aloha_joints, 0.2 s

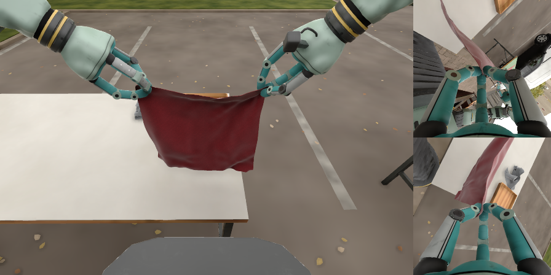R joints 129 48 -108 109 -76 70 -147, 479 -129 1174, 22 50 -84, 97 0 25, 0, tips 0 -7 148, 7 6 149, -5 6 148. L joints 101 54 -73 110 -89 83 31, 478 134 1174, 20 -64 -74, 97 0 26, 0, tips 0 10 145, 7 -5 144, -4 -4 144. Torso joints 360. Base. Head 0 45. Camera 108 0 1397, 70 0 -71, 0 -100 0
[1.767, 0.934, -1.271, 1.914, -1.558, 1.455, 0.542, 0.00, 0.000, 0.010, 0.145, 0.007, -0.005, 0.144, -0.004, -0.004, 0.144, 2.259, 0.836, -1.891, 1.907, -1.329, 1.229, -2.567, 0.00, 0.000, -0.007, 0.148, 0.007, 0.006, 0.149, -0.005, 0.006, 0.148, 0.360, 0.000, 0.000, 0.000, 0.002, 0.784]

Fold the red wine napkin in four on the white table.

[1.765, 0.955, -1.261, 1.963, -1.557, 1.447, 0.575, 0.00, 0.000, 0.003, 0.141, -0.002, 0.001, 0.138, 0.004, 0.002, 0.138, 2.272, 0.860, -1.888, 1.956, -1.338, 1.225, -2.535, 0.05, 0.000, 0.008, 0.140, -0.011, -0.006, 0.137, 0.012, -0.007, 0.136, 0.360, 0.000, 0.000, 0.000, 0.003, 0.784]
